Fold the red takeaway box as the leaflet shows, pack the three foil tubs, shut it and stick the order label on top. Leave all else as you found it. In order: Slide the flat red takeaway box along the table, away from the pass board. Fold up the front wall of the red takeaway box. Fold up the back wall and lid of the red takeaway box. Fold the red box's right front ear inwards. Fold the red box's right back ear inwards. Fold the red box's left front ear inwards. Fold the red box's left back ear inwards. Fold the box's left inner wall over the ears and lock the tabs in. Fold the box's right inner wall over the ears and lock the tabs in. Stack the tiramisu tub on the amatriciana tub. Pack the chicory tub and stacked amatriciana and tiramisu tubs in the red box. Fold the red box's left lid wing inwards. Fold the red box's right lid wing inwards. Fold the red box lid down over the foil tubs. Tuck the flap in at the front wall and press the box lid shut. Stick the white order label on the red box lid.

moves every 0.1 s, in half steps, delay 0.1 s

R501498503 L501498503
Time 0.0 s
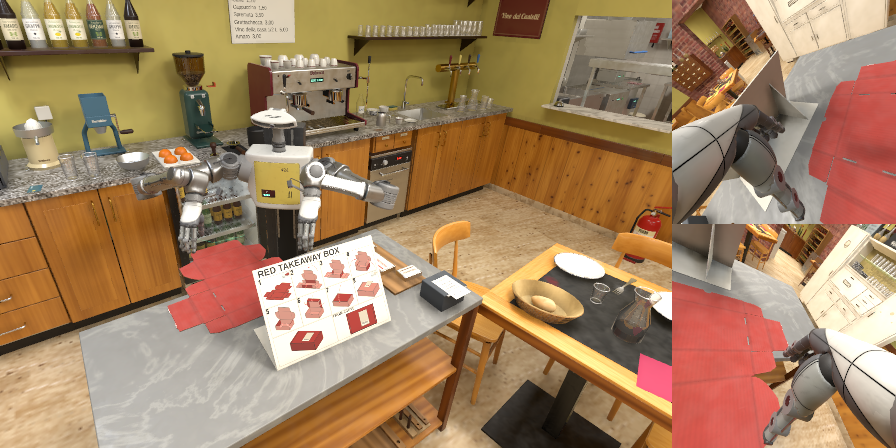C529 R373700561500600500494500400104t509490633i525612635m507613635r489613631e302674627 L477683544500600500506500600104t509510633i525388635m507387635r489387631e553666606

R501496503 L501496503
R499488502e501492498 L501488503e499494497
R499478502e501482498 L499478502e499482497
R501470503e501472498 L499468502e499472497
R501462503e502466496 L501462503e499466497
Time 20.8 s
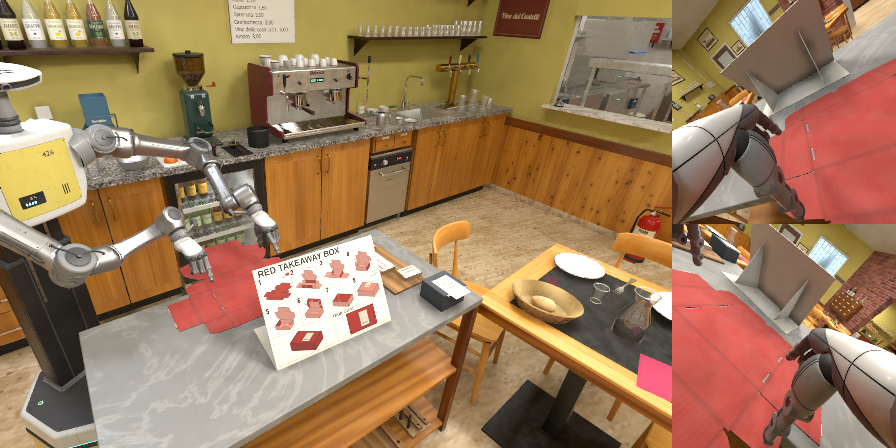C529 R385718533515598486573479435072t509490633i516610635m507547580r489543572e310673480 L439715572514598487426519564074t509510633i517388634m507453580r489456572e351643652

R504548518e518476523 L502568510
R500530504e510486512 L498540499
Re504494505
R496498498
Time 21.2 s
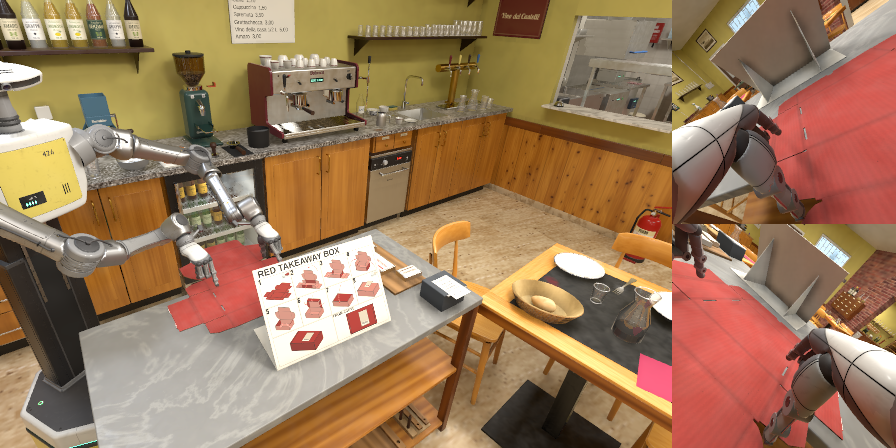C529 R386726537515598486573479435072t509490633i516610635m507547580r489543572e314667486 L440727575515598486427520565074t509510633i517388634m507453580r489456572e350650649

hold
L497496501
hold
L496496498
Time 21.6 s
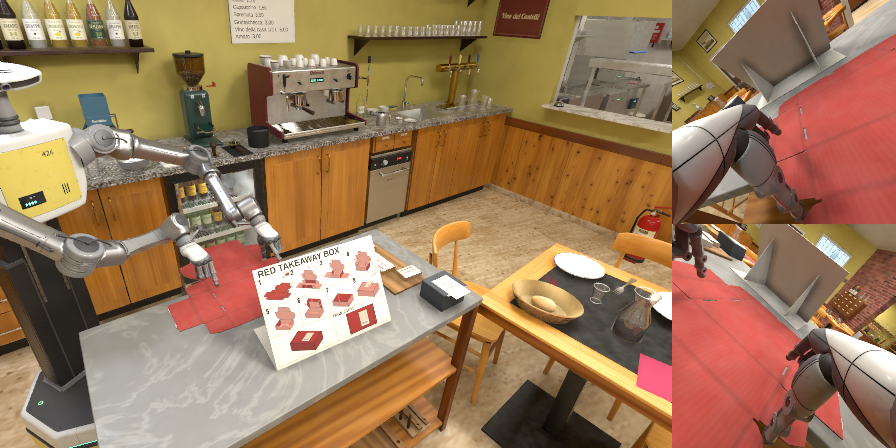C529 R386726537515598486573480435072t509490633i516610635m507547580r489543572e314667485 L440727575515598486427520565074t509510633i517388634m507453580r489456572e350650649

L495494497
hold
hold
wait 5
R497506501e503496508 L497504501
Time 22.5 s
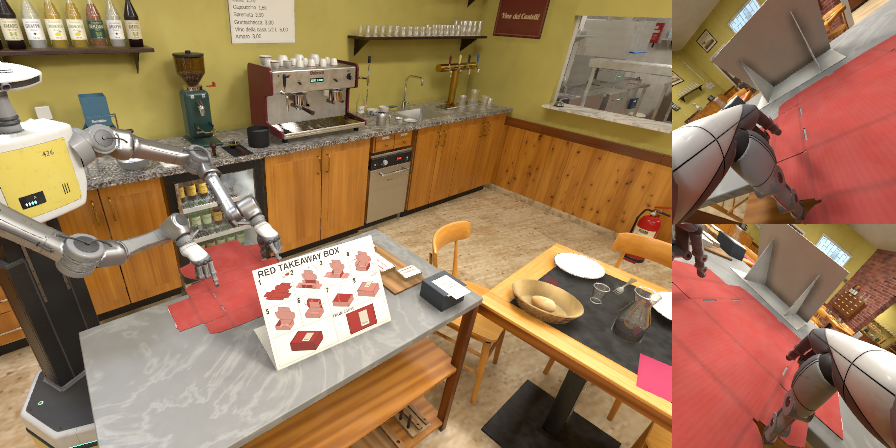C529 R386726537515598486573480435072t509490633i516610635m507547580r489543572e314667485 L440726575515598487427520565074t509510633i517388634m507453580r489456572e349650649

R497512501e504494509 L499512502
R498514499e503496508 L498516499
R496512498 L496512498498500499500
R491506491 L488506492
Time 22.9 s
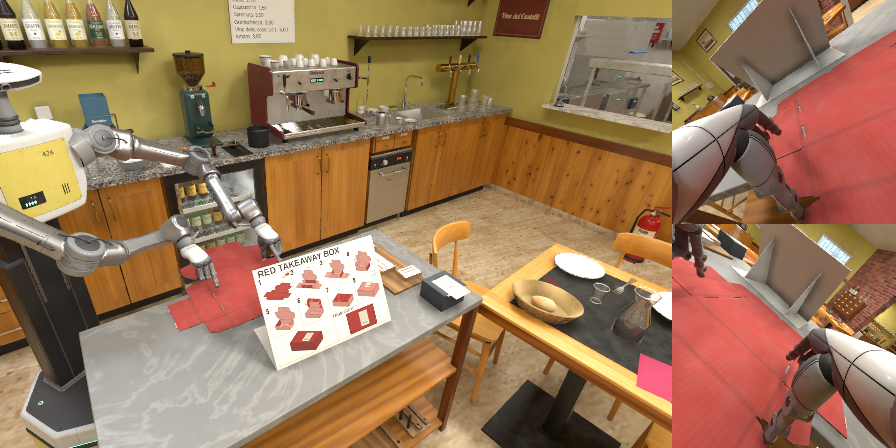C529 R386729537515598486573480435072t509490633i516610635m507547580r489543572e315667486 L440729575515598487427520565074t509510633i517388634m507453580r489456572e350652649

R485500481 L480500486
R479498467500498500500 L469496477500498500500
R471498456500496500500 L459498470500496500500
R464498443500494500500e493506427 L448498460500494500500
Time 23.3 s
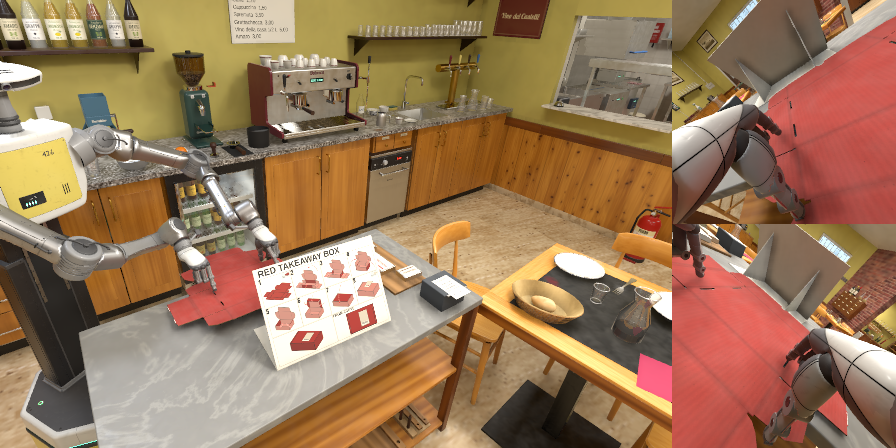C529 R384730534515598486574480436072t509490633i516610635m507547580r489543572e314668481 L436730572515598486426521564074t509510633i517388634m507453580r489456572e347655649

R458496433500494500500e491504417 L440498454501494498500
R457494431500494500500e486502417 L440498451501494498500
R457496431500494500500e480502420 L440498451500492500500
R459498432500494500500e479498422 L439496453500492500500
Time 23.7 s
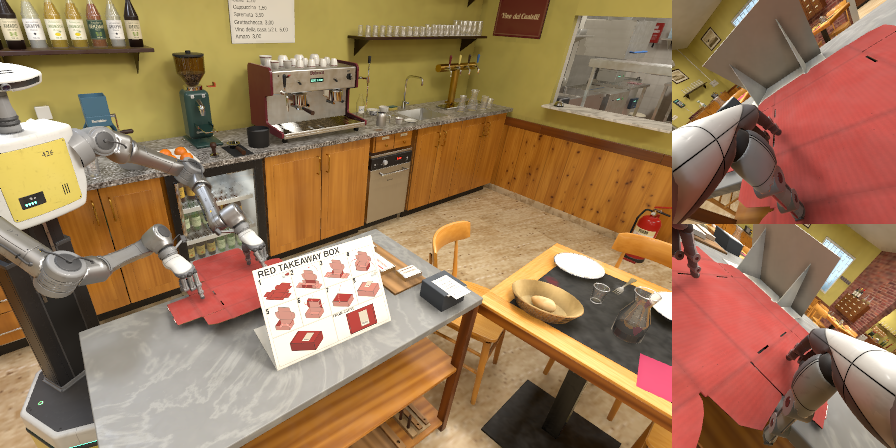C529 R376729521517598487576479439072t509490633i516610635m507547580r489543572e311670463 L425730563516598487424521561074t509510633i517388634m507453580r489456572e339666649

R459500432499494502500e476496423 L439498453500494500500
R459500432499494502500e473496426 L440498451500494500500
R459498432500494500500e470492426 L439500449500494500500
R459500430498494499500e470488426 L439500449500494500500
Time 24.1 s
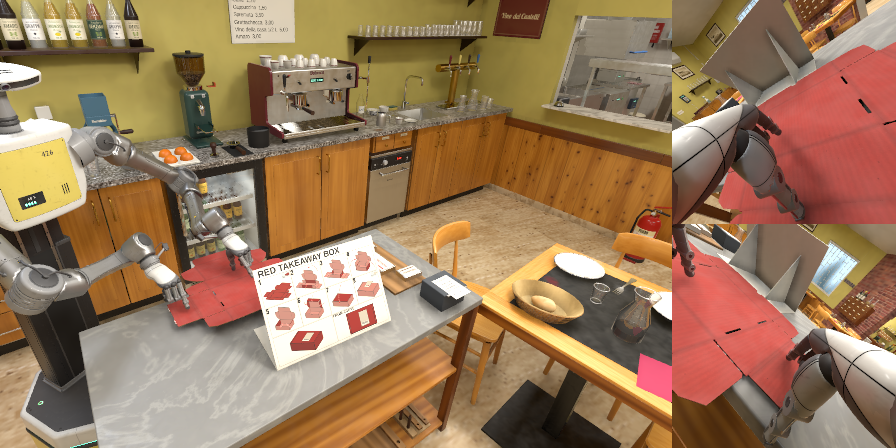C529 R367729507517598489579479443073t509489633i516610635m507547580r489543572e305669446 L412729554517598488420521557074t509510633i517388634m507453580r489456572e332676645

R459500430497494501500e467486429 L439498449500494500500
R459502430499494502500e464484430 L439498449500494500500
R461502431500494500500t500501500e461482431 L440498447500494500500
R461502431498492499500e460480433 L440498447500494500500
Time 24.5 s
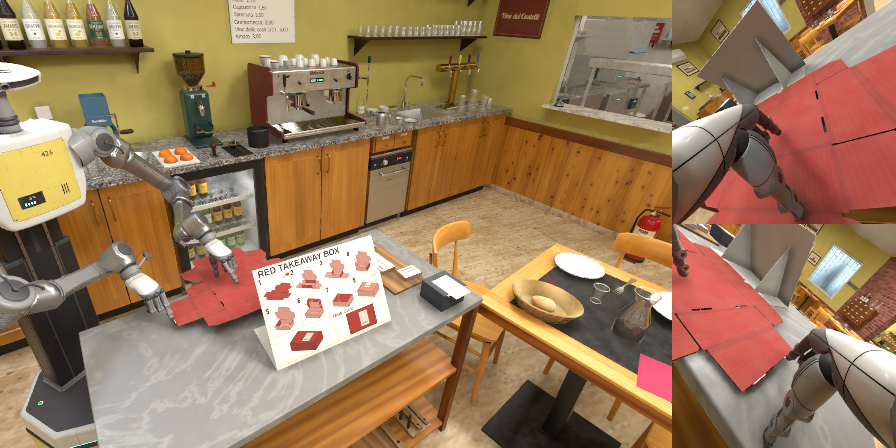C529 R358729492517598489582480447073t509489633i516610635m507547580r489543572e298666431 L399730543517598489418521553074t509510633i517388634m507453580r489456572e325685639

R461502431498492499500t500502500e457476435 L438498446500494500500
R461502431500494500500t500502501e454474436 L439498449500494500500
R461502431500494500500e452472440 L440498447500494500500
R464502430498494499500e451470441 L440498447500494500500
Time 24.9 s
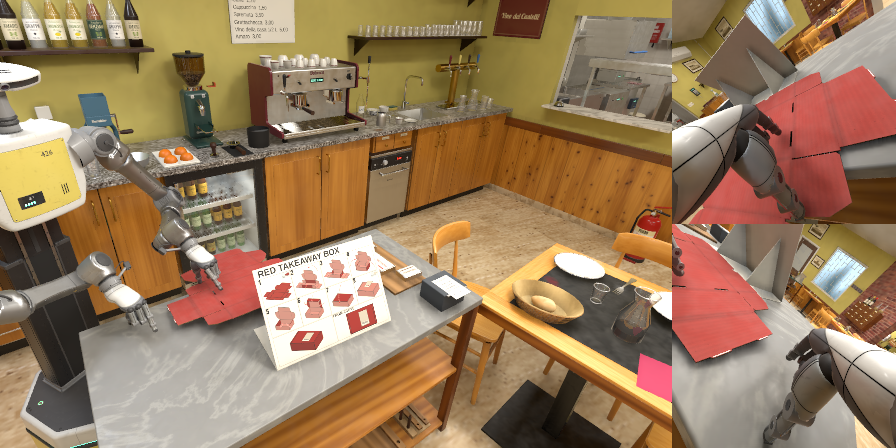C529 R350729478518598490585480451072t509490633i516610635m507547580r489543572e288661416 L386729532518598489415521549074t509510633i517388634m507453580r489456572e319693630

R464502430498492499500e449466445 L441496445500494500500
R463502432498492499500e447464446 L441496445500494500500
R465502433498494499500e446466452 L442498446500494500500
R473502443500496500500e454472463 L451498455500494500500
